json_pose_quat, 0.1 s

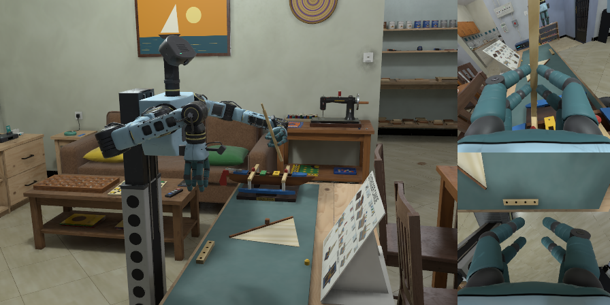R 300 -542 263, 0 0 -100, 0 -100 0, 26, tips 19 -21 131, 19 21 131, -19 21 131, -19 -21 131. L 458 191 251, -2 -99 -11, -95 5 -32, 6, tips 19 11 131, 19 -11 131, -19 -11 131, -19 11 131. Base. Camera 683 -1881 687, -20 95 -23, 98 20 -2
{"right": {"position": [0.300, -0.542, 0.263], "rotation": [0.002, -1.000, 0.002, -0.002], "gripper": 0.026, "thumb": [0.019, -0.021, 0.131], "index": [0.019, 0.021, 0.131], "middle": [-0.019, 0.021, 0.131], "ring": [-0.019, -0.021, 0.131]}, "left": {"position": [0.458, 0.191, 0.251], "rotation": [0.395, 0.428, -0.609, 0.538], "gripper": 0.006, "thumb": [0.019, 0.011, 0.131], "index": [0.019, -0.011, 0.131], "middle": [-0.019, -0.011, 0.131], "ring": [-0.019, 0.011, 0.131]}, "base": [0.000, 0.000, 0.000]}

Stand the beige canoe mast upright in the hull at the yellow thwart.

{"right": {"position": [0.301, -0.542, 0.263], "ring": [-0.019, -0.022, 0.131]}, "left": {"position": [0.459, 0.214, 0.234], "rotation": [0.486, 0.482, -0.523, 0.508], "gripper": 0.000, "thumb": [0.019, -0.003, 0.125], "index": [0.019, 0.013, 0.118], "middle": [-0.019, 0.013, 0.118], "ring": [-0.019, -0.012, 0.118]}}
